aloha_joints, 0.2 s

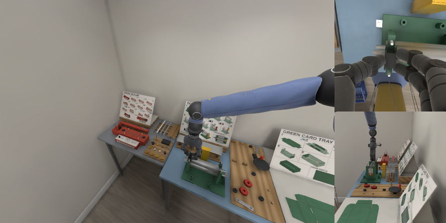R joints 103 10 -115 112 -66 4 -82, 617 83 171, 1 -2 -100, 4 -100 2, 15, tips 0 -19 176, 15 19 178, -15 18 178. Torso joints 794. Base. Camera 139 34 828, 75 35 -56, 42 -91 0
[1.801, 0.170, -2.002, 1.946, -1.151, 0.066, -1.437, 0.10, 0.000, -0.019, 0.176, 0.015, 0.019, 0.178, -0.015, 0.018, 0.178, 0.794, 0.000, 0.000, 0.000]

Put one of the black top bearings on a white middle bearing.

[1.794, 0.169, -2.005, 1.944, -1.149, 0.059, -1.437, 0.00, 0.000, -0.001, 0.168, 0.015, 0.004, 0.172, -0.015, 0.003, 0.172, 0.794, 0.000, 0.000, 0.000]
